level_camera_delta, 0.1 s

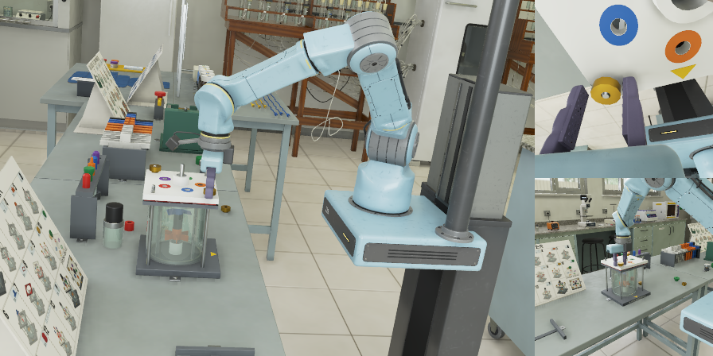R -73 440 1315, 0 100 -1, -3 1 100, 38. Base. Camera 1421, 4 29 96, 99 -12 0

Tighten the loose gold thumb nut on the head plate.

R493499498500443500500 B500500500
